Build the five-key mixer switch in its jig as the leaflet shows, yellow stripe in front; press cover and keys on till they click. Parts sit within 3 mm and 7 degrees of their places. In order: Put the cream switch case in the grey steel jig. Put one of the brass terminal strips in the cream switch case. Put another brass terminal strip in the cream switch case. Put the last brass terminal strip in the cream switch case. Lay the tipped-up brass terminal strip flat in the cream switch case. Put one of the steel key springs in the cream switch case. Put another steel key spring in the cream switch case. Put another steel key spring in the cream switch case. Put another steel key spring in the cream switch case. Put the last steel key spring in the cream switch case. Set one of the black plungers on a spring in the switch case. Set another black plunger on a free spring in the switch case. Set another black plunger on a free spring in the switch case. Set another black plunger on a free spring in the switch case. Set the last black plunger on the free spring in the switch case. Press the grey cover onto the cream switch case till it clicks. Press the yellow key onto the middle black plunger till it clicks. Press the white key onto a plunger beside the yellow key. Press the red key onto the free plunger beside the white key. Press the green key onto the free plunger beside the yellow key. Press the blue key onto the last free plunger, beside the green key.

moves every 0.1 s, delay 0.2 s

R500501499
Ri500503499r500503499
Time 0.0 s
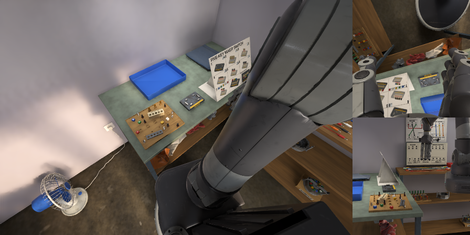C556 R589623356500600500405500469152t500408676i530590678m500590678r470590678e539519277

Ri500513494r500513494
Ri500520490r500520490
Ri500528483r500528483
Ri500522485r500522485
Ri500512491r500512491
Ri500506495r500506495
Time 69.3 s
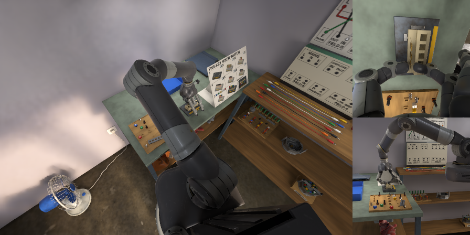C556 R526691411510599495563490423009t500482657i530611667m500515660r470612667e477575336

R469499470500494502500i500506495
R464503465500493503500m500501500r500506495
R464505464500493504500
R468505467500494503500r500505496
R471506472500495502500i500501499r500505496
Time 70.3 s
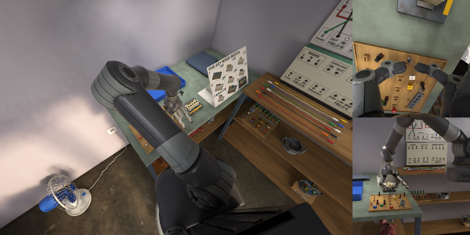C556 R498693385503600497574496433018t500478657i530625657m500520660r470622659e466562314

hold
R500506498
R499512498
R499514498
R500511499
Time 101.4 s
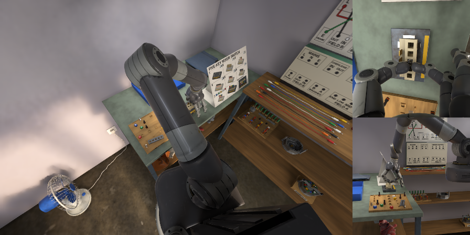C556 R533689409501598518562514423003t500484658i530594677m500511660r470594676e485561332

R501501499498500501500
hold
R500500499
Rt500504498m500494497
Rt500501499m500498499
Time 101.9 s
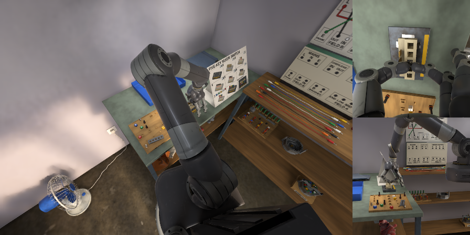C556 R533690409498599512562511422003t500484658i530594677m500511660r470594676e487562335

Rt500499500m500501500
Rt500497500m500502500
Rt500496500m500504500
Rt500498500i500511494m500505500r500511495
Ri500517491m500504500r500520489
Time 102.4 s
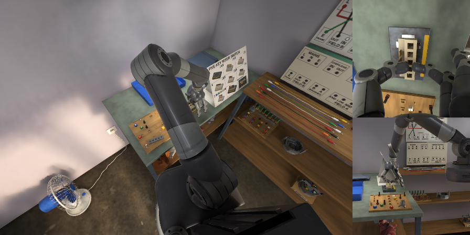C556 R533689409498599512562511422007t500482658i530594677m500512660r470594676e487562335

Ri500517490r500517490
R500499498t500497500i500516489m500504500r500516490
R496494495i500514490m500504500r500511492
R491490489i500511491r500510492
R480492478499500500500
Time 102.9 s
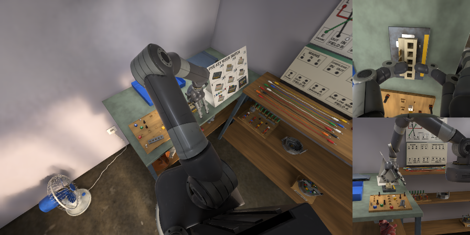C556 R533689409498599512562511422014t500480657i530615665m500517660r470617663e486562335

R470497469498500500500i500503497r500503497
R465501464498501499500
R465503463498501499500i500501499
R464503463497500500500r500503497
R464503463497500500500
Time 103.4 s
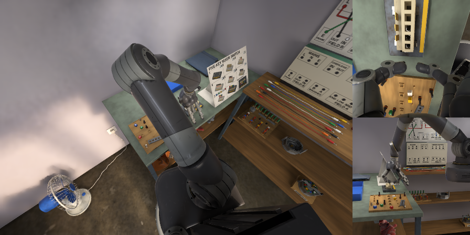C556 R517686392499599510561509421018t500478658i530624657m500520660r470617663e477555319

R464503463497501499500
R464503463497501499500
R464503463497500499500r500506495
R465504463496500499500
R465503463
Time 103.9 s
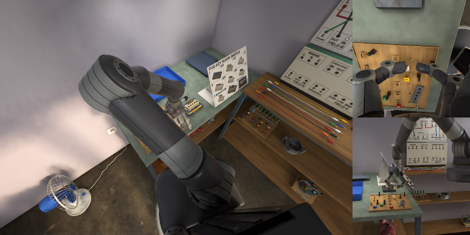C556 R496688372501600505560504420018t500478658i530624657m500520660r470616665e467551300

R464503463497501500500r500505496
R464503462497501500500r500505496
R464503463497500500500r500505496
R464503463497500500500r500504496e487508470
R465503464497500500500r500503497e488509470
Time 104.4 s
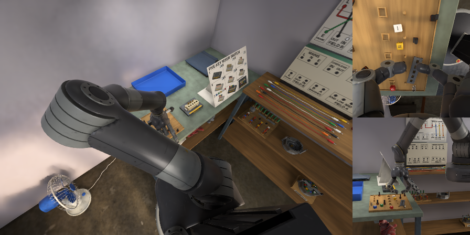C556 R476689351502600500559499420019t500478658i530624657m500520660r470622660e460551280

R468504466498500500500e492507475
R472505471498500500500e494506480
R479506478e494507489
R487507486
R494505493
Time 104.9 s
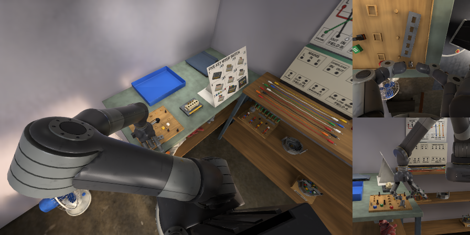C556 R460692335503600497559496419019t500478658i530624657m500520660r470624657e457554264

R499502497
hold
hold
R501507499
R500513498
R500513499
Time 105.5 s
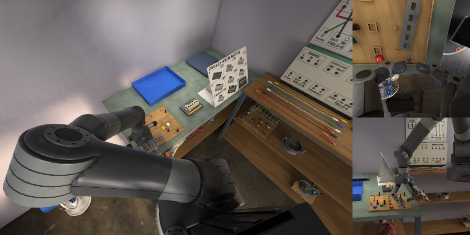C556 R458693333502600496559496419019t500478658i530624657m500520660r470624657e456555263

R500510499
R501506499
hold
hold
Rt500504500m500495500
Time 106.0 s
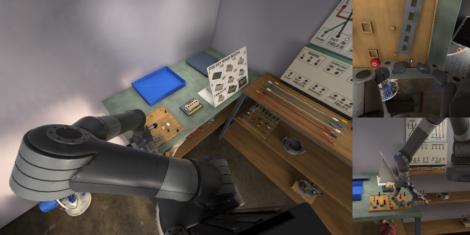C556 R458698333502600496559496419019t500478658i530624657m500520660r470624657e454558265

Rt500505500
Rm500495500
Rt500504500m500495499
Rt500503500m500495500
Rt500503500m500495500
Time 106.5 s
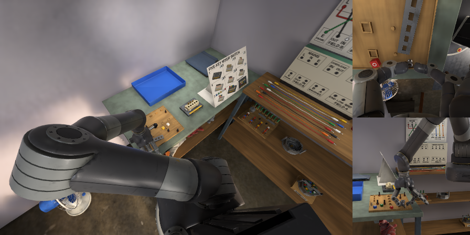C556 R458698333502600496559496419008t500483658i530624657m500514660r470624657e454558265

Rt500504500m500495500
Rt500500499i500500501m500498498r500499501
Rt500502498i500497503m500495497r500495504
Ri500494505r500493506
R501500499t500504498i500493506m500494497r500492506
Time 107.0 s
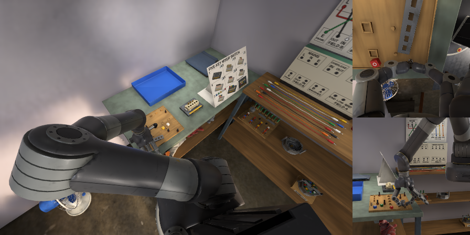C556 R458698333502600496559496419004t500484658i530624657m500511660r470623658e454558265

R504492502i500492506r500492506
R509485508t500505498i500492506m500493497r500492506
R520484518502500500500t500505497i500492506m500492496r500492505
R529488528503500499500i500492505r500492505
R534492533503500499500i500492505r500492505
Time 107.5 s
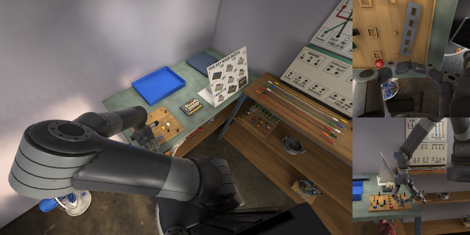C556 R462693337502600498559497419004t500484658i530613666m500511660r470611667e457554267

R536494535503499499500i500492505r500492505
R536495535504499500500i500492505r500492505
R536495534505500500500i500492504r500492504
R536495534505500499500
R536495534505499499500
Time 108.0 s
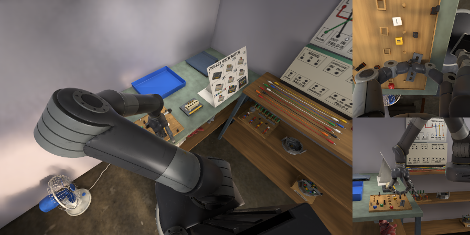C556 R482689357503600504560502420004t500484658i530600674m500511660r470599675e460552283

R536495534506500499500i500496501r500498501
R536495534506500499500
R535494533505499499500
R536494534505499499500
R536495534505500499500
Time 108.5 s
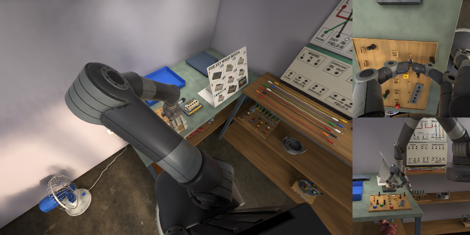C556 R502686377504599513561508421004t500484658i530594676m500511660r470595676e467551300

R536495534505500500500
R536495534505500500500
R536494534505500499500
R536495534505499499500
R535496533505499500500
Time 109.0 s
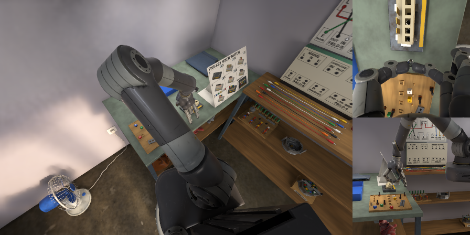C556 R522683397505598521562514422004t500484658i530594676m500511660r470595676e476552316

R533500530504500500500
R527505525
R516511516
R508514507
R503510501
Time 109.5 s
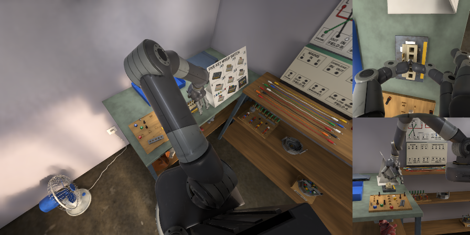C556 R537684412505597526562517424004t500484658i530594676m500511660r470595676e486557330

hold
R500501498501500500500
hold
R500500499
hold
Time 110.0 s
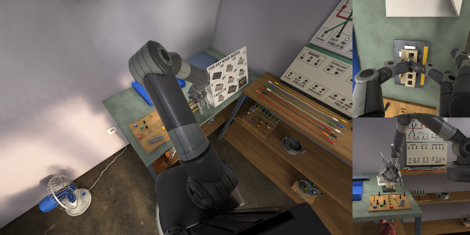C556 R538687413505596526562518424004t500484658i530594676m500511660r470595676e487559332

R498502497500499499500
R497503496
R497502497
R499501498499500500500
hold
hold
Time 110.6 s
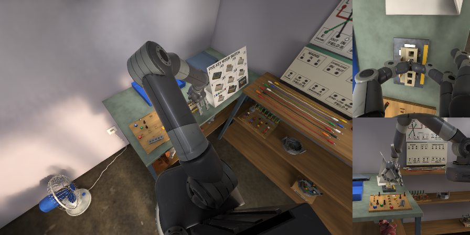C556 R537688412506596526563517424004t500484658i530594676m500511660r470595676e486559331

hold
hold
R500502499
hold
R501502498
R501501497
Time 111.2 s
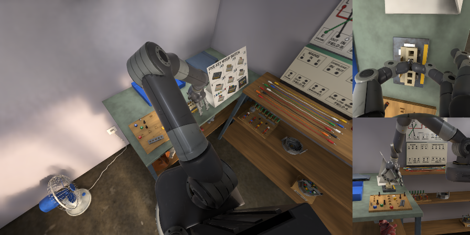C556 R537688412506597525563516424004t500484658i530594676m500511660r470595676e485559331

R500501497
R500502498
R500503500497500502500
R501503502493500504500
R502503502491499504500
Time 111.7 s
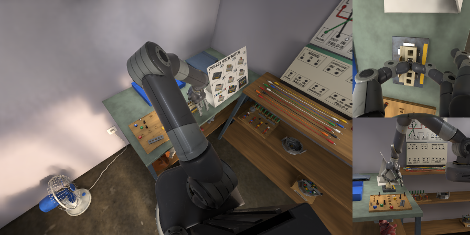C556 R537689412505597524563516424004t500484658i530594676m500511660r470595676e486560333

R502503501491499504500
R502502500494500503500
hold
hold
hold
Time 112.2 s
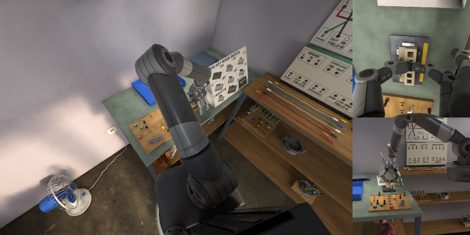C556 R537690412499599512563509423004t500484658i530594676m500511660r470595676e489564337

hold
Rt500504498m500494497
Rt500501499m500498499
Rt500499500m500501500
Rt500498500m500502500
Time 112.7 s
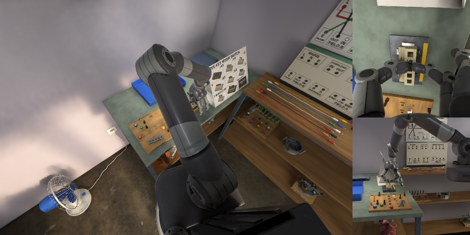C556 R537690412499599512563510423004t500484658i530594676m500511660r470595676e489564338

Rt500496500m500504500
Rm500504500
Rt500499500i500511495m500504500r500511494
Ri500520489r500517491
R499499499t500498500i500517490m500504500r500517490
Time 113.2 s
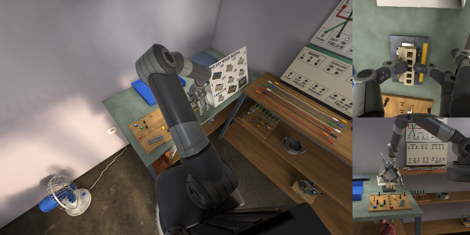C556 R537690412499599512563510423012t500480658i530596675m500515660r470597675e489564338

R494494497499498500500i500518488m500504500r500516489
R486490494499495500500i500513491r500513490
R471492490498489500500i500510493r500510492
R457498486497482499500t500499500i500505496r500506495
R451502484496477498500r500503497e479502485
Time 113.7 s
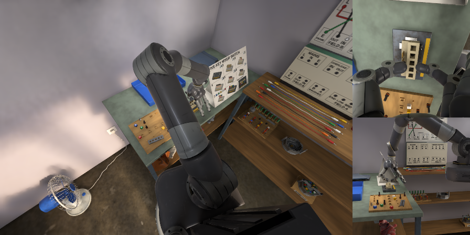C556 R530687410498600510569508429018t500479658i530623659m500520660r470621660e487561334

R450503483495475497500
R449503483496474497500r500501499
R449503484496474497500
R450503483496476497500
R449504483497480497500
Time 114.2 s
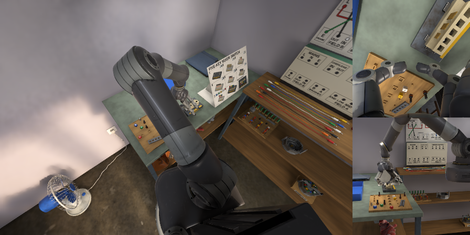C556 R502687401501600502595499469018t500478658i530625657m500520660r470625657e476558323

R450503483499487498500
R449503483499494499500
R450503483
R450504483
R450504482
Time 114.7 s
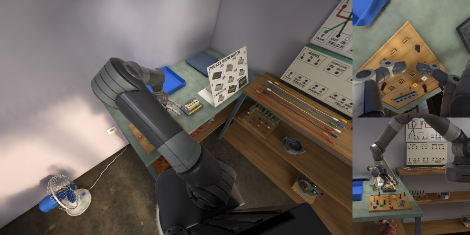C556 R474689392505600499599495490018t500478658i530625657m500520660r470625657e465560311

R451503483
R455503484
R460504486
R470506490
R481507493
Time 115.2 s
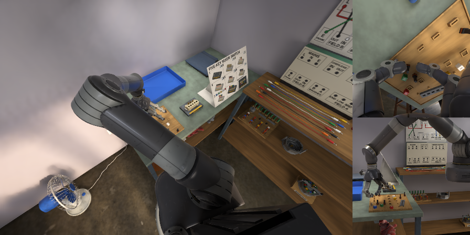C556 R447691384505600499599495489018t500478658i530625657m500520660r470625657e456565302

R492506496
R498502498
hold
hold
R500506499
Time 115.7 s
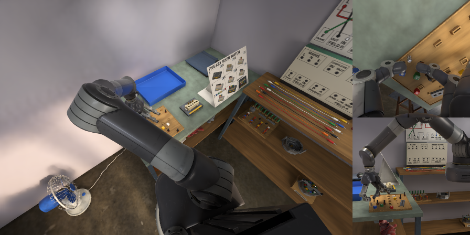C556 R442693382505600499599495490018t500478658i530625657m500520660r470625657e454567300

R499512498
R499513499
R500511499t500504500m500495500
R501506499t500505500
Rm500495500
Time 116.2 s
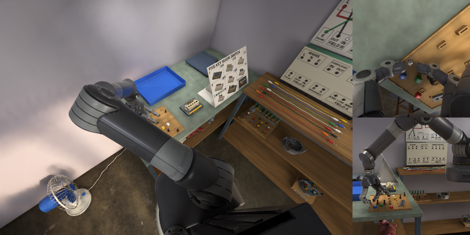C556 R442698382505600499599495490017t500479658i530625657m500519660r470625657e453570302

R501500499t500504500m500495500
Rt500503500m500495500e497507503
Rt500503500m500495500
Rt500504500m500495500
Rt500500499m500498498
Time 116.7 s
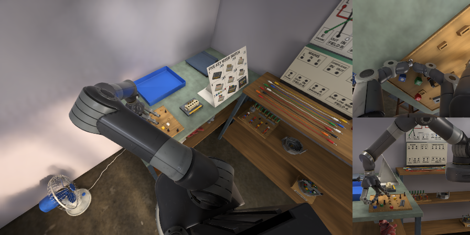C556 R442698382505600499599495490005t500484658i530625657m500512661r470625657e453571301

Rt500502498i500498502m500495497r500496504
Ri500495504r500493506
R501499499t500504498i500493506m500494498r500493506
R504490500i500492506m500493497r500492506
R509481502501502501500t500505497i500492506r500492506
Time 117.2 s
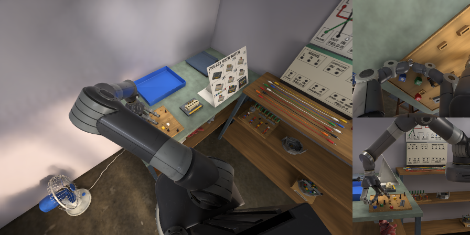C556 R442698382505600499599495490004t500484658i530621660m500511660r470620661e453571301

R524479507503508503500t500506497i500492506m500492496r500492506
R540483512505515503500i500492505r500492505
R548489515506520504500i500492505r500492505
R550493515508522504500i500492505r500493504
R551495515509524503500i500492505r500492504
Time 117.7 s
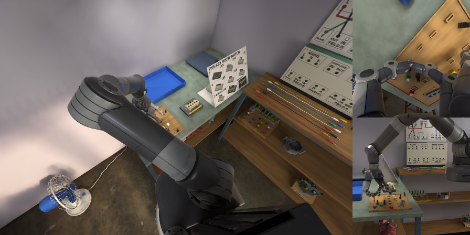C556 R457689387500600506595502469003t500484658i530608670m500511661r470607670e459561301

R550495515510525502500
R550496515510524502500r500494503
R550496515509522501500r500494503e501506510
R550495516507517500500
R549495515505512499500
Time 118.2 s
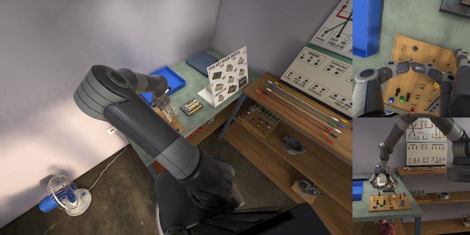C556 R485686396501597523571515432003t500484658i530600675m500511661r470598675e463557304

R550496516503507499500
R551496516
R551495516
R550495516
R549495516
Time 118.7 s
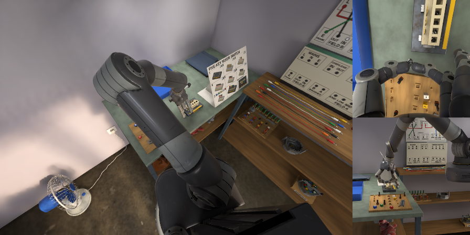C556 R513683406505596527563518425003t500484658i530600675m500511661r470595676e473555316

R548496516
R545500515
R540505512
R525512507
R512515503
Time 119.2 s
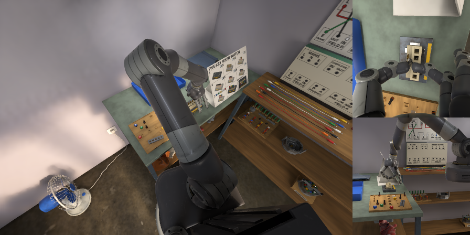C556 R537682414505596527563518425003t500484658i530600675m500511661r470595676e485556328

R504511500
hold
hold
hold
hold
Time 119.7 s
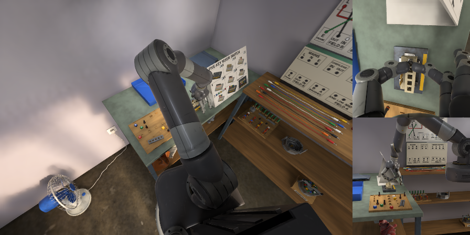C556 R542687416505596527563518425003t500484658i530600675m500511661r470595676e490559334

hold
R498502496501500501500
R496503494
R497502496501500501500
hold
hold
